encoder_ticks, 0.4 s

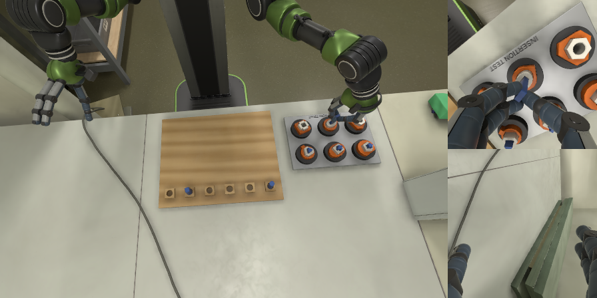R joints 14 -17 138 0 -103 0, 460 -316 255, 82 -21 -53, 51 -13 85, 126, tips 0 -75 146, 12 74 147, -12 74 147. L joints 28 2 102 -15 -74 -158, 451 448 103, -9 -6 -99, 62 77 -10, 0, tips 0 8 145, 12 -9 147, -12 -5 146. Torso joints 645. Base. Camera 771 99 742, -36 -3 -93, 7 100 -6
2210,1853,3624,2050,876,2051,126,0,-75,146,12,74,147,-12,74,147,2369,2072,3214,1882,1210,254,0,0,8,145,12,-9,147,-12,-5,146,645,0,0,2048

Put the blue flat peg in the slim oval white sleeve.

2210,1853,3624,2050,876,2051,126,0,-75,146,12,74,147,-12,74,147,2369,2067,3186,1879,1243,263,0,0,0,141,12,1,143,-12,-2,145,645,0,0,2048
